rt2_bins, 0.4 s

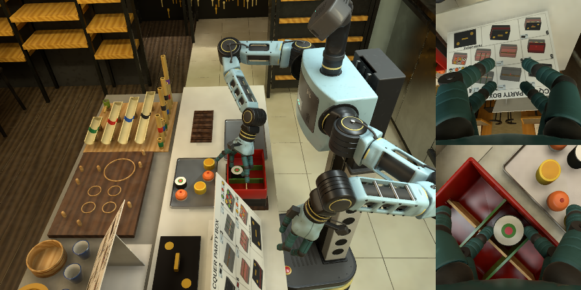R 371 29 913, 38 28 -88, 60 -80 0, 112, tips 18 -79 125, 19 80 124, -19 30 132, -19 -30 132. L 298 481 1120, 32 -12 -94, 35 94 0, 34, tips 19 25 131, 19 -25 131, -19 -25 131, -19 25 131. Base. Camera 490 948 1898, -5 -73 -68, -99 11 -5

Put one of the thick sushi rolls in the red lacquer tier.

0 128 128 126 128 128 128 0 128 128 128 128 128 128 128 128 128 128 128 128 128 128 128 128 128 128 178 128 128 128 128 128 128 128 128 128 128 128 128 128 128 128
